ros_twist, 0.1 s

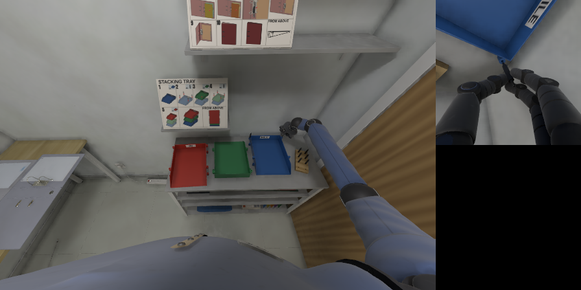R 1027 -411 126, 53 -8 -84, 68 63 37, 0, tips 0 -12 176, 15 13 178, -15 3 175. Base. Camera 134 4 980, 62 10 -78, 15 -99 0

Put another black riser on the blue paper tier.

twist: {linear: {x: -0.001, y: 0.000, z: -0.019}, angular: {x: 0.00, y: 0.00, z: 0.00}}
gripper: {position: 0.000}
thumb: {thumb_x: 0.000, thumb_y: 0.000, thumb_z: 0.000}
index: {index_x: 0.000, index_y: 0.000, index_z: 0.000}
middle: {middle_x: 0.000, middle_y: 0.000, middle_z: 0.000}
cmd_vel: {linear: {x: 0.000, y: 0.000}, angular: {z: 0.00}}
